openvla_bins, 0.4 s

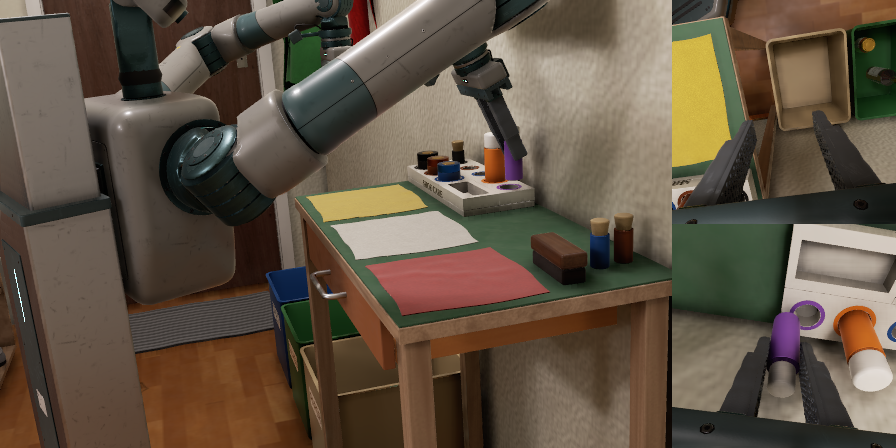R 313 -131 1413, 47 82 31, -22 -24 95, 30. L 15 -215 1732, 9 96 27, -22 -25 94, 60. Base. Camera 1176, -9 -96 -27

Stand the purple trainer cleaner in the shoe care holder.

126 136 142 128 128 128 44 128 128 128 128 128 128 119 128 128 128
